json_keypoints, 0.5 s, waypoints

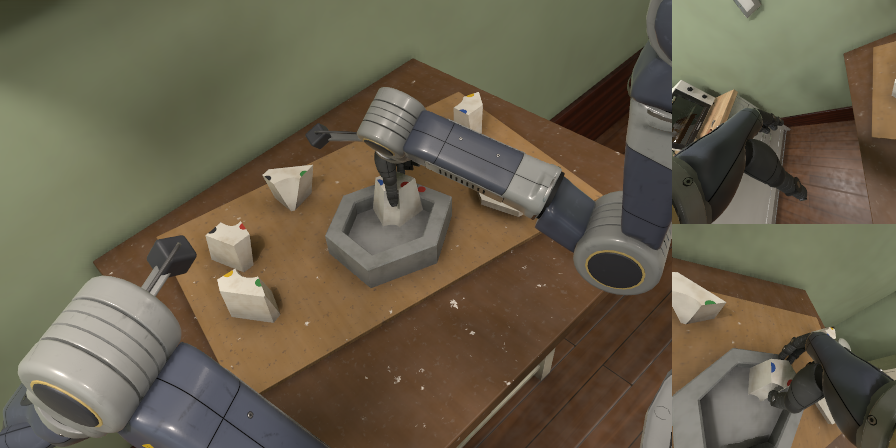R 423 -365 86, 0 1 -100, 23 -97 -1, 51, tips 15 14 124, 24 80 125, 6 80 125, -10 40 58, -22 39 53. L 523 174 265, 0 0 -100, -100 0 0, 96, tips 15 12 123, 21 -106 124, 4 -106 125, -13 -107 122, -28 -104 102. Base. Camera 184 305 755, 33 -61 -72, -93 -33 -14
{"right": {"points": [422.4, -366.2, 205.9, 414.6, -330.6, 86.1, 430.9, -399.9, 85.6], "thumb": [15.2, 13.7, 124.3], "index": [24.1, 80.0, 125.4], "middle": [6.3, 79.7, 125.4], "ring": [-9.9, 40.4, 58.3], "little": [-21.7, 39.3, 52.7]}, "left": {"points": [523.1, 174.1, 385.3, 464.8, 174.1, 265.4, 580.8, 174.1, 265.1], "thumb": [15.0, 12.0, 123.1], "index": [21.1, -105.7, 124.2], "middle": [4.0, -106.2, 125.3], "ring": [-12.6, -106.9, 121.5], "little": [-28.2, -104.4, 102.2]}, "base": [0.0, 0.0, 0.000]}

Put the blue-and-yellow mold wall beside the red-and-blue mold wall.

{"right": {"points": [420.9, -370.6, 241.1, 411.9, -332.6, 121.4, 430.6, -406.6, 120.9], "thumb": [15.2, 11.3, 124.2], "index": [24.1, 83.1, 125.4], "middle": [6.3, 83.1, 125.4], "ring": [-10.0, 40.1, 64.6], "little": [-21.4, 39.2, 59.2]}, "left": {"points": [522.9, 174.2, 385.3, 464.7, 174.2, 265.4, 580.7, 174.2, 265.3]}, "base": [-0.2, 0.1, 0.000]}
